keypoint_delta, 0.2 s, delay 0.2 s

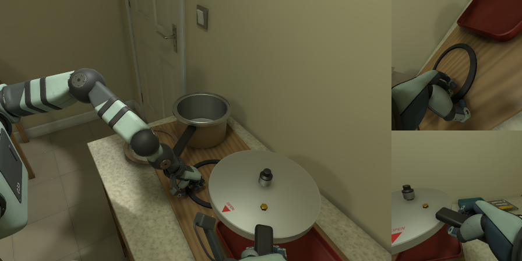R 116 471 254, 11 70 71, 99 -4 -12, 6, tips 13 29 103, 18 55 105, 4 40 102, -10 47 103. L -18 689 561, -9 99 -5, -86 -10 -51, 19, tips 13 -17 91, 14 -62 91, 6 -36 63, -8 -34 55. Base. Camera 712, 0 62 79, 100 0 0

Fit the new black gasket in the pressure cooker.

R499500498507496503495496504t503515495i500487496m500499499r500500500 L499515501503500503496499498t500500500i500500500m500500500r500500500 B500500500
